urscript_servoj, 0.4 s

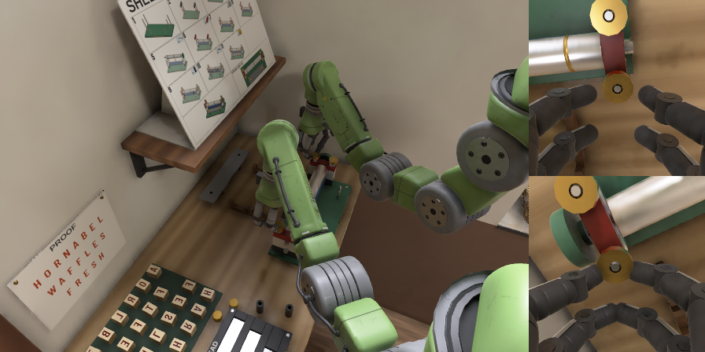R joints 31 13 42 64 108 162 4, 498 -449 935, 0 0 -100, 31 95 0, 16, tips 17 -16 145, 18 16 145, -18 4 143, -18 -5 143. L joints -42 16 50 47 118 150 69, 463 -148 952, 0 0 -100, 3 100 0, 31, tips 19 24 146, 18 -23 146, -18 -23 146, -18 23 147. Torso joints 725. Base. Camera 211 371 1678, 34 -62 -71, -87 -49 2
servoj([0.5438, 0.2183, 0.7301, 1.1127, 1.8816, 2.8281, 0.0748]) # right
rq_move(223) # right
set_thumb([0.017, -0.016, 0.145]) # right
set_index([0.018, 0.016, 0.145]) # right
set_middle([-0.018, 0.004, 0.143]) # right
set_ring([-0.018, -0.005, 0.143]) # right
servoj([-0.7391, 0.2837, 0.8778, 0.8241, 2.0618, 2.6136, 1.2008]) # left
rq_move(192) # left
set_thumb([0.019, 0.024, 0.146]) # left
set_index([0.018, -0.023, 0.146]) # left
set_middle([-0.018, -0.023, 0.146]) # left
set_ring([-0.018, 0.023, 0.147]) # left
set_torso([0.725])
set_base([0.000, 0.000, 0.0000])

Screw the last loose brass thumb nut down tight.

servoj([0.5408, 0.1979, 0.7564, 1.1077, 1.8680, 2.8328, 0.0517]) # right
rq_move(218) # right
set_thumb([0.017, -0.017, 0.145]) # right
set_index([0.018, 0.017, 0.144]) # right
set_middle([-0.018, 0.005, 0.144]) # right
set_ring([-0.018, -0.007, 0.143]) # right
rq_move(191) # left
set_index([0.018, -0.024, 0.146]) # left
set_middle([-0.018, -0.023, 0.147]) # left
set_ring([-0.018, 0.023, 0.146]) # left
set_base([0.000, 0.000, -0.0005])
